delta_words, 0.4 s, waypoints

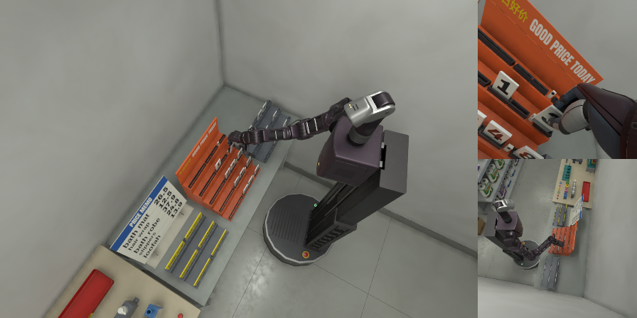R -41 1223 690, -13 99 7, -86 -14 48, 1, tips 13 31 104, 19 45 105, 6 45 105, -8 35 48, -18 34 44. Base. Camera 1483, -1 90 45, 100 1 0

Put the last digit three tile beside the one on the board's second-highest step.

R left 45 down 10 near 38 tipright 1 close 1t501508497i499496499m499498499r500500500l500501499 B500500500
